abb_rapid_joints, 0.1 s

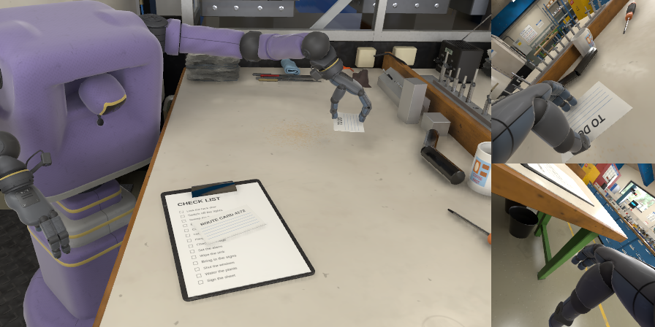R joints 56 70 -62 137 -146 74 -111, 453 -275 799, -1 0 -100, 100 0 -1, 83, tips 17 -11 104, 26 92 107, 7 92 107. L joints 90 50 -63 73 47 -79 52, 692 454 929, 3 1 -100, -84 -54 -3, 54, tips 16 -7 106, 26 -77 107, 7 -77 107. Torso joints 224. Camera 1205 -492 1361, -59 64 -49, 72 69 1
T_ROB_R: MoveAbsJ [55.9,70.2,-62.5,137.2,-145.6,73.9,-111.3], vmax, fine, tool0;
T_ROB_R: g_MoveTo 82.6;
T_ROB_R: Set_thumb [16.7,-10.8,104.2];
T_ROB_R: Set_index [26.3,91.8,106.6];
T_ROB_R: Set_middle [7.2,91.8,106.6];
T_ROB_L: MoveAbsJ [89.7,50.3,-63.5,73.4,46.9,-79.3,51.6], vmax, fine, tool0;
T_ROB_L: g_MoveTo 54.2;
T_ROB_L: Set_thumb [16.1,-6.9,105.5];
T_ROB_L: Set_index [26.3,-76.8,106.8];
T_ROB_L: Set_middle [7.2,-76.8,106.8];
Set_torso [224.4];

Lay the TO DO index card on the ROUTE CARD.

T_ROB_L: MoveAbsJ [89.3,47.0,-63.2,77.0,46.7,-80.4,51.5], vmax, fine, tool0;
T_ROB_L: g_MoveTo 39.8;
T_ROB_L: Set_thumb [17.4,-15.2,105.3];
T_ROB_L: Set_index [26.3,-70.8,106.7];
T_ROB_L: Set_middle [7.2,-75.1,106.7];
